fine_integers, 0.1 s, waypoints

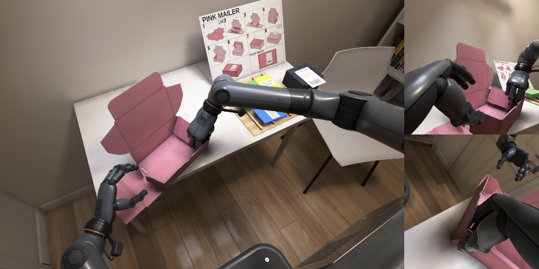R 567 14 829, 13 1 -99, -34 94 -3, 30, tips 19 18 127, 25 65 126, 6 65 126, -13 40 64. L 493 262 903, 31 -82 -48, -81 3 -58, 60, tips 17 -8 124, 27 -85 125, 6 -85 125, -16 -85 121. Base. Camera 167 225 1501, 52 -28 -81, -48 -88 0
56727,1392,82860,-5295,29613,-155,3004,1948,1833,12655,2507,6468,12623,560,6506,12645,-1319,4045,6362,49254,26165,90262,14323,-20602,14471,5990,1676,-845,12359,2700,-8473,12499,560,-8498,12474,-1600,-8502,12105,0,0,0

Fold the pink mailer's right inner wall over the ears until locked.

56735,1484,82429,-5216,29690,-71,1586,2308,4498,12207,2398,5447,12350,560,5312,12177,-1321,4044,6372,48988,25650,89948,15386,-16727,15454,6023,1682,-855,12361,2750,-8486,12501,560,-8516,12477,-1602,-8520,12107,-5,0,5
